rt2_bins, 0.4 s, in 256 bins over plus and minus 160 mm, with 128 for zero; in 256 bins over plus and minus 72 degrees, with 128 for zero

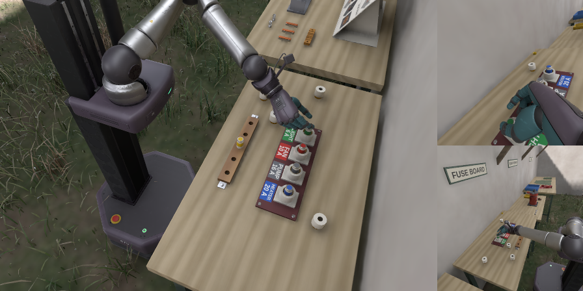R 633 120 99, 75 29 -60, 36 -93 0, 15, tips 15 25 125, 15 68 126, 6 43 74, -10 40 66, -21 39 59. Base. Camera 618 -614 848, -23 57 -79, 93 37 0

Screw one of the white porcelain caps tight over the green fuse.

0 128 128 138 128 128 128 217 128 128 128 128 128 128 128 128 128 128 128 128 128 128 128 128 128 128
